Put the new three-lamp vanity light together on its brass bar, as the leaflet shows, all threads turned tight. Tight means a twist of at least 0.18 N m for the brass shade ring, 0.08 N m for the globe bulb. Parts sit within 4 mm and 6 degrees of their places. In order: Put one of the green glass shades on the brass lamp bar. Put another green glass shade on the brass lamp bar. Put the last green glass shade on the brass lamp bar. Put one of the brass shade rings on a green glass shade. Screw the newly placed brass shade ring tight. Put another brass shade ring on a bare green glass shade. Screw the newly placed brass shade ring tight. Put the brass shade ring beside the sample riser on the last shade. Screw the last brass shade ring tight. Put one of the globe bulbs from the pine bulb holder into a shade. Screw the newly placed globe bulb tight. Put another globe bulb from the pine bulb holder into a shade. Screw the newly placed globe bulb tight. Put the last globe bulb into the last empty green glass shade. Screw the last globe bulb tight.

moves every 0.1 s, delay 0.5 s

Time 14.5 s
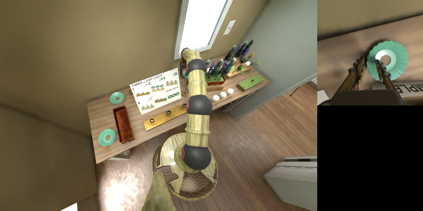C562 R572719458514599503597486521034e555606360

hold
hold
hold
hold
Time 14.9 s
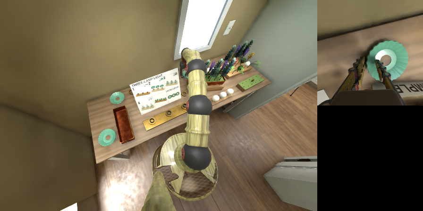C562 R572719458514599503597486521034e555607360

hold
hold
hold
hold
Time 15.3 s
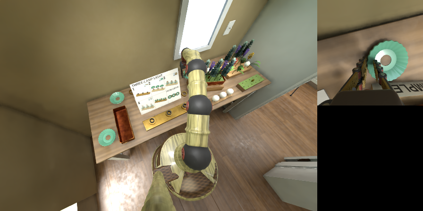C562 R572718458514599503597486521019e555607360

R499486498
R499470498
R499455498
R499450496
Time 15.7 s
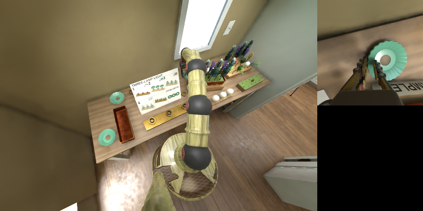C562 R573718459516599503597484521016e554606360

R499447497
R499447497
R498444498
R497441497
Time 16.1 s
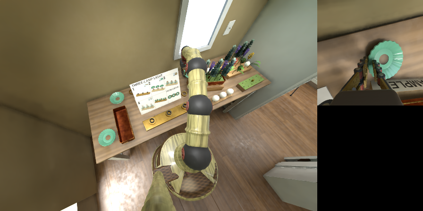C562 R572712459516599504597484521012e554603359

R496442494
R496441493
R495442491
R493443489
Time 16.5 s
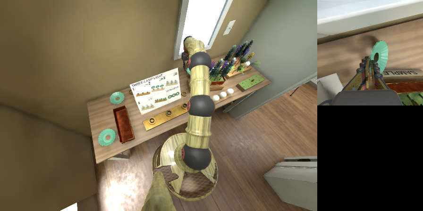C562 R572692458514599503597486521004e554592355

R491443487
R488445484
R485447479500501498500
R482450474501501496500
